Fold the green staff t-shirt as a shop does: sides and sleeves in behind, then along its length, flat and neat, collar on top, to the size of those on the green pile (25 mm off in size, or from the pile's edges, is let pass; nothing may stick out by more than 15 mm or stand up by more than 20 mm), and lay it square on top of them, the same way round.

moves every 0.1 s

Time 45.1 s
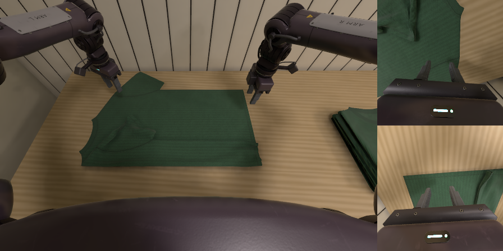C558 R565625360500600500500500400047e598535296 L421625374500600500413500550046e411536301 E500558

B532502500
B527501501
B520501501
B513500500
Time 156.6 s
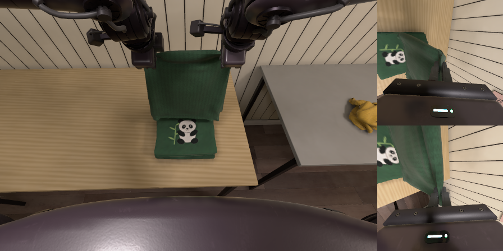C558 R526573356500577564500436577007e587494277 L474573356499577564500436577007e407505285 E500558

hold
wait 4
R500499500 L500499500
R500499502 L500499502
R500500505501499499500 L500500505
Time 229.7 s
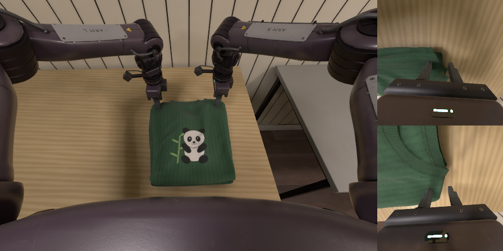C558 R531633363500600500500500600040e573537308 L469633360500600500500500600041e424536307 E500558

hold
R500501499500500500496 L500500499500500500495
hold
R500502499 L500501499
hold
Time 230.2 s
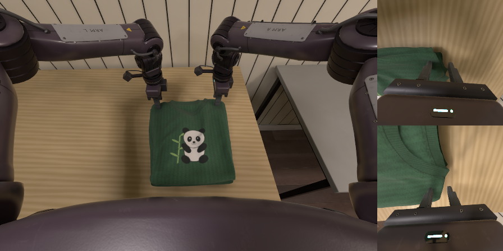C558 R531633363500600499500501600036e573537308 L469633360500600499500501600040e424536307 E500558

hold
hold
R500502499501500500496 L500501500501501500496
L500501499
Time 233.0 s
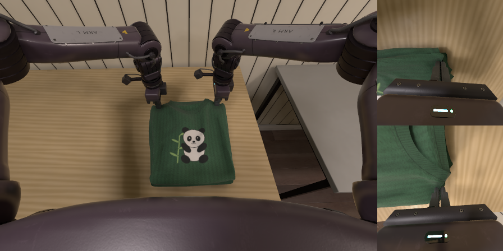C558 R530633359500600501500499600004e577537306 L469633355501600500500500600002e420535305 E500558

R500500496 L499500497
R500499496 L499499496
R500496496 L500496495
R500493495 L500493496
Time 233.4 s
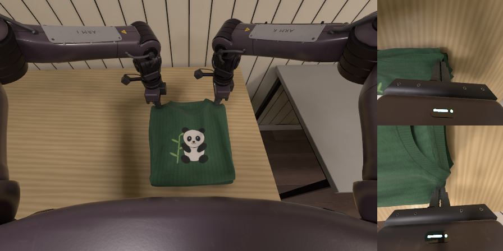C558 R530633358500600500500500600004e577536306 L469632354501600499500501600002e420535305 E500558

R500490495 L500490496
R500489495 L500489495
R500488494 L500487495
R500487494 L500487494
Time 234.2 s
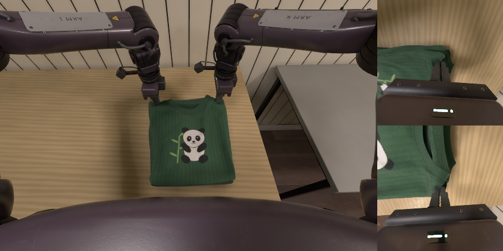C558 R530622354500600500500500600004e580531304 L469622351500600500500500600002e417530303 E500558

R500487495e498488497 L500487495e501490497
R500489495e498489497 L500489495e503489498
R500490495 L500490496e504492499
R500492496 L500492496e504493499
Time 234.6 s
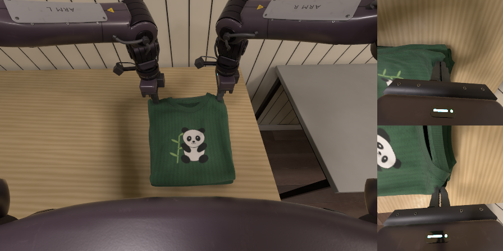C558 R530617353500600499500501600004e581526303 L469617350500600500500500600002e416525301 E500558

R500494497 L500494497e503494499
R500496498 L500496498
R500498498
hold
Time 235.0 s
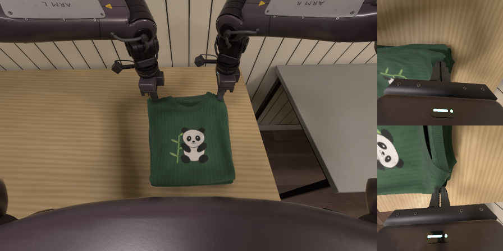C558 R530616352500600499500501600004e581525302 L469615349500600500500500600002e417523301 E500558

hold
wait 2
R500497498501497501500 L500498497500497500500
R500495496502494501500 L500496496501494500500
R500492494502496500500 L500492495
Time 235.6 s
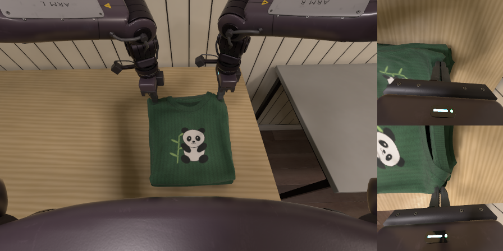C558 R530615351499600501496499600004e582524301 L469615348500600501496499600002e416523300 E500558

R500489492502499500500 L500489493502499500500
R500486490503500500500e505489493 L500486491503500500500e497489494
R500484489503501500500e504483491 L500484490503500500500e498483491
R500482487503501500500e505485491 L500482489503501500500e497485491
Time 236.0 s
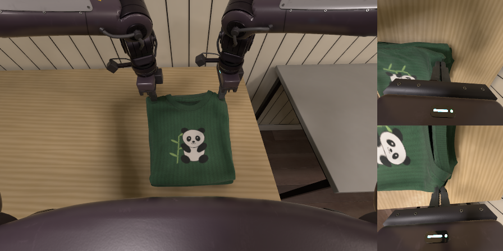C558 R530609348499600505496495600004e585519298 L469609345500600504495496600002e414518297 E500558

R500481487503501500500 L500480488503501500500
R500479487504501500500 L500479488504501501500
R500478487504501501500e507486488 L500478489504501501500
R500478487504500501500e505481486 L500478489504500500500e496485488
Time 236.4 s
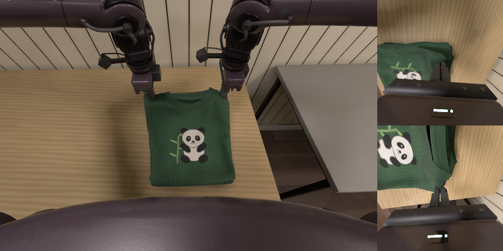C558 R530600343499599511497489599004e589513293 L469600341499599510497490599002e410513292 E500558

R500478488504500500500e504484487 L500478489504500500500e497481485
R501478489504501500500 L500478490505501500500e497485487
R500479490504501500500 L500479492504501500500e496490489
R500480492505501500500e502488488 L500480494504501500500e497491491
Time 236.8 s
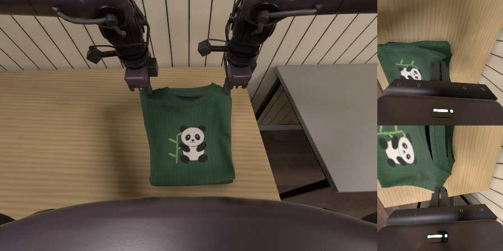C558 R530591339499599517498483598004e592508287 L469591337500599517498483599002e408506286 E500558

R500482494504500500500e499484487 L500482495504500500500e499489489
R500482495504500500500e499487489 L500482496504500500500e502485488
R500482496505500500500 L500482497505500501500e501488489
R500482497505500500500 L500482497505501501500e499492491
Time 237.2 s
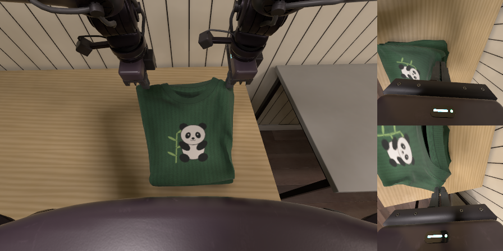C558 R530583337499597524498476597004e593502281 L469583336500597523498477597002e407501281 E500558

R500481497505501500500 L500482497505501500500e498494491
R500480497506501500500 L500481498505500500500
R500480497506500500500e501490487 L500480498506500500500
R500480497506500500500e498486484 L500479498506500500500
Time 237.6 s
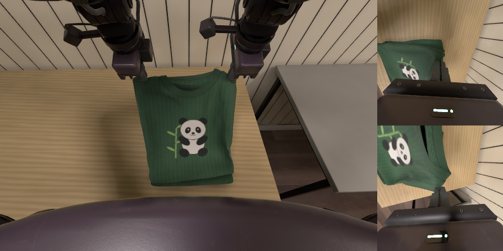C558 R530575336499595532499468595004e594498276 L469575335500595531499469595002e406498276 E500558

R500480497506500500500e499488486 L500480497506500500500
R500480497506501500500 L500481497507500500500
R500481497506501500500 L500481498507500500500
R500482498506500500500 L500481499506501500500
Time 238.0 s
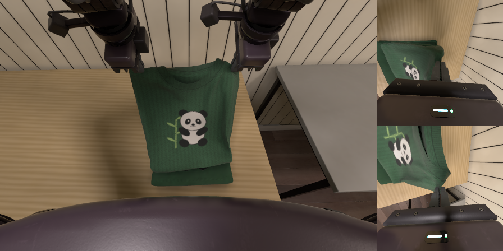C558 R530566335499592540500460592003e595495271 L469566335500592540499460591002e404496272 E500558

R500482498506500500500 L500482499505501500500
R500483498506500500500 L500484498505500501500
R500484498505500500500 L500484498505500501500
R501486497504500500500 L500486498505500500500
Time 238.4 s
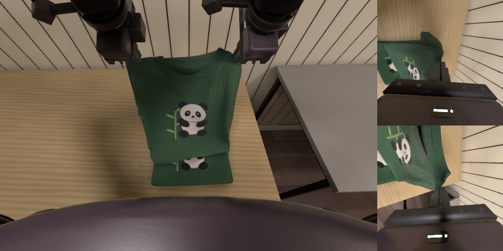C558 R530559335499588548499452588003e596493267 L469559335500588547500453588002e403495269 E500558

R501487498504500500500 L500488498504500500500
R500489498504501500500 L500489498504500500500
R499492498503501500500 L500491499503500500500
R499494499502500500500 L500494499502500500500
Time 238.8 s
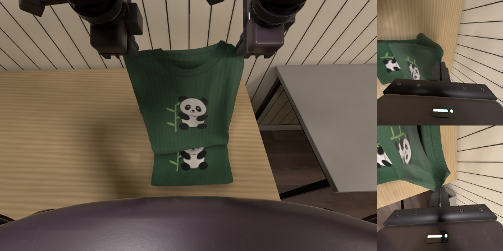C558 R530555335500585552500448585003e596492265 L469555334500585552500448585002e402494267 E500558

R500496499 L500496499
R501497499501500500500 L500498499501500500500
hold
hold
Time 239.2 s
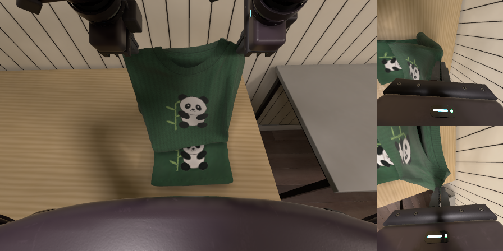C558 R530554335499585553500447585003e597492264 L469554334500585553500447585002e402494266 E500558

hold
hold
hold
hold
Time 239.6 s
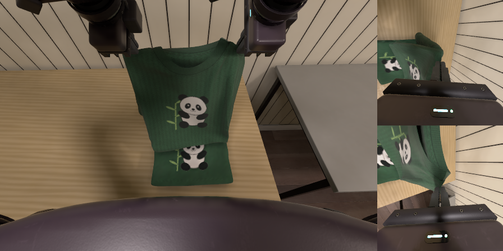C558 R530554335500585553500447585003e597492264 L469554334500585553500447585002e402494266 E500558

hold
hold
hold
hold
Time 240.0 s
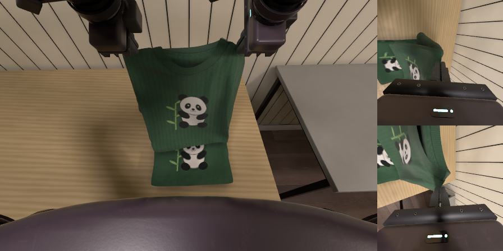C558 R530554335500585553500447585003e597492264 L469554334500585553500447585002e402494266 E500558

hold
hold
hold
hold
hold
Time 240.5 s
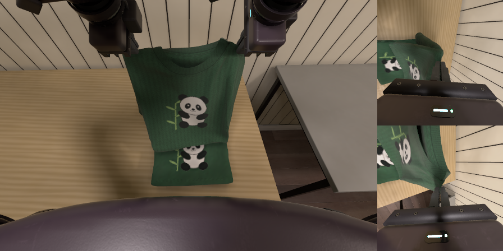C558 R530554335500585553500447585003e597492265 L469554334500585553500447585002e402494266 E500558

hold
R500498498 L500498499e502497498
R500494498e498494499 L500494499e502493498
R500489499e498488499 L500489498e501490500
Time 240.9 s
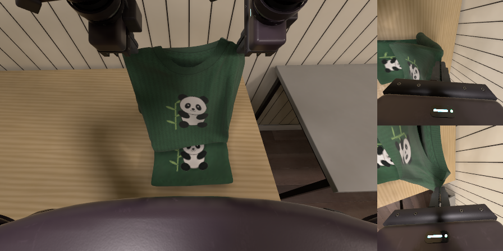C558 R530553334500585553500447585003e596492264 L469554335500585553500447585002e403493265 E500558

R500485499e499484501 L500484498e500485502
R500480498e500481502 L500480498e500481502
R500476498e500479501 L500477499e501479501
R500473499e499478500 L500474499e501478500
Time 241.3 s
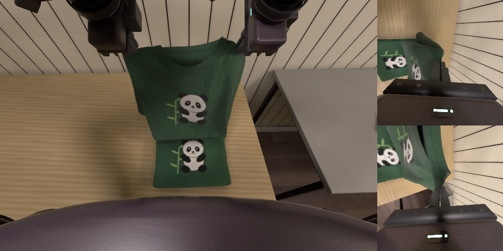C558 R530553334499585553500447585003e597492264 L469553334500585553500447585002e403493265 E500558

R500474499e498478500 L500474499e501478500
R500477498e499479501 L500477498e501479501
R500479498e499480502 L500479498e501480502
R500479499e499480502 L500479499e501480502
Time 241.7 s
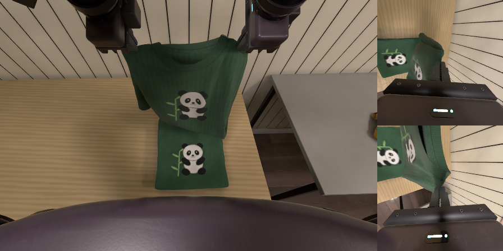C558 R530552334500585553500447585003e596492263 L469552334500585553500447585002e403493265 E500558

R500479499e499480501 L500479499e501480501
R500480499e499480501 L500480498e501480501
R500481498e500481502 L500481498e500480502
R500479498e500480502 L500479499e501480502
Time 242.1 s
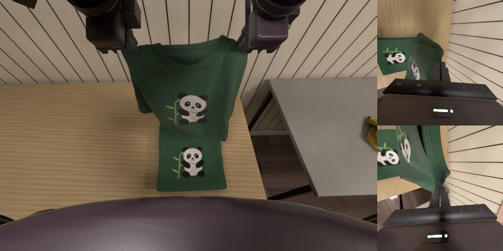C558 R530552334500585553500447585003e596492263 L469552334500585553500447585002e403493265 E500558

R500477499e499479501 L500478499e501480501
R500479499e499480501 L500479498e501480501
R500480498e499481502 L500479498e501480501
R500480498e500481502 L500480499e501481502
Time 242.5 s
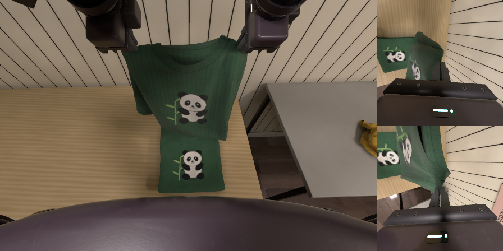C558 R530552334500585553500447585003e596491263 L469552334500585553500447585002e403493265 E500558

R500480499e500480501 L500480499e501481502
R500480499e499480501 L500480498e500480502
R500479498e499480502 L500479498e500480501
R500479498e500480502 L500479498e501480501
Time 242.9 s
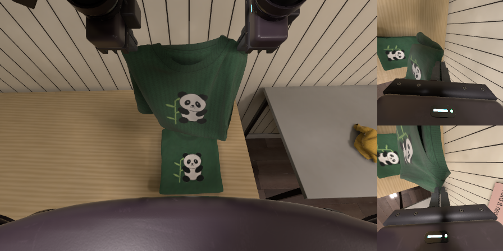C558 R530552334500585553500447585003e596491263 L469552334500585553500447585002e403493265 E500558

R500479498e500480501 L500479499e501480501
R500479499e499480501 L500479499e501480502
R500479499e499480502 L500480498e501480502
R500482499e500481503 L500483498e500481502
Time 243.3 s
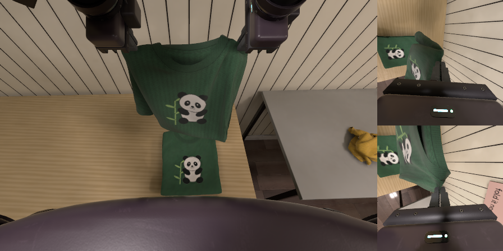C558 R530552335500585553500447585003e596492263 L469552334500585553500447585002e403493265 E500558

R500487498e500483503 L500487499e500483503
R500492498e500490502 L500492499e500490503
hold
hold
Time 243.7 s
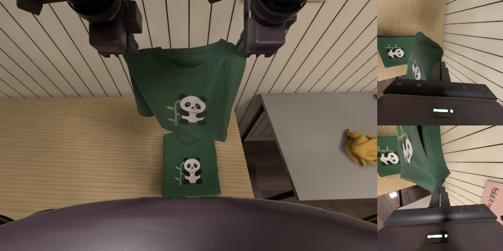C558 R530554334500585553500447585003e596492264 L469554334500585553500447585002e403493265 E500558

hold
hold
hold
hold
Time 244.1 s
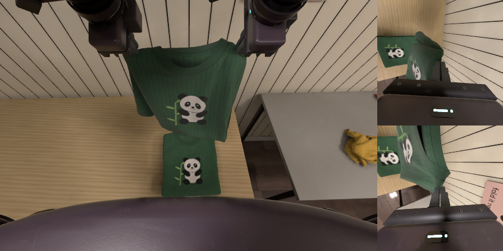C558 R530554334499585553500447585003e596492264 L469554334500585553500447585002e403493265 E500558

L500499498
hold
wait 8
B500502500
B500505500
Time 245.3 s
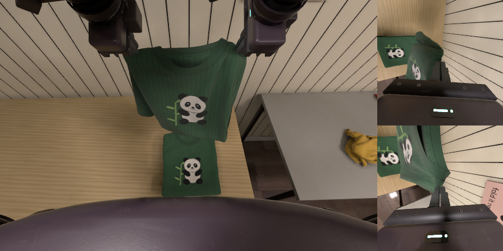C558 R530554334499585553500447585003e596492264 L469554334500585553500447585002e402493265 E500558

B500510500
B501515500
B501521500
B501525500
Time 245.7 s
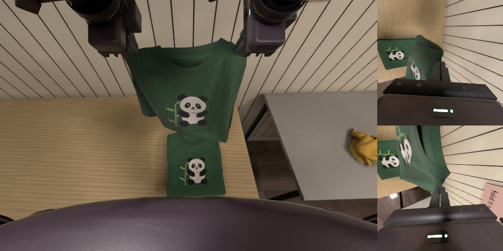C558 R530554334499585553500447585003e596492264 L469554334500585553500447585002e403493265 E500558

B501529499
R498499498 B501534499
B501538500
B501541500
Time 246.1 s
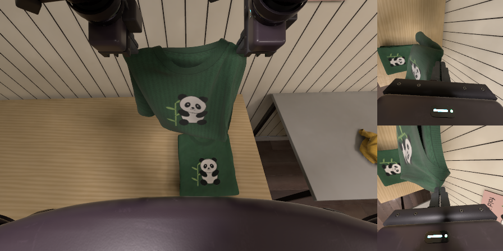C558 R530554334499585553500447585003e598492264 L469554334500585553500447585002e404493265 E500558

B502544499
B502548499
B502552500
B502554500
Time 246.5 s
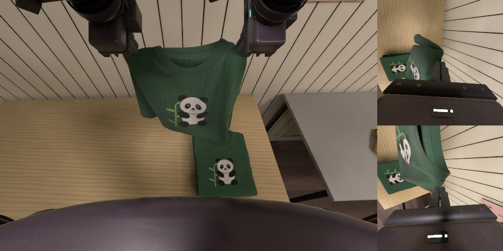C558 R530554334499585553500447585003e599492264 L469554334500585553500447585002e405493265 E500558

B502556499
B502559499
B502561499
B502562499
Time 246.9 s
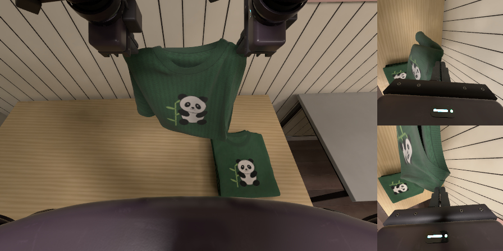C558 R530554334499585553500447585003e600492264 L469554334500585553500447585002e406493265 E500558

B502563499
B502563500
B502563500
B502563499
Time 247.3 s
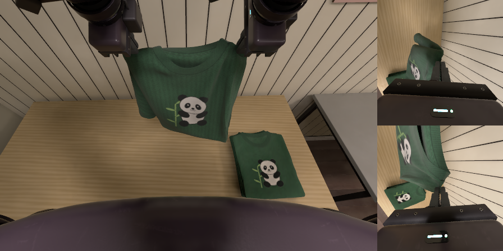C558 R530554334500585553500447585003e600492264 L469554334500585553500447585002e406493265 E500558

B503564499
B503562499
B502561499
B502559499
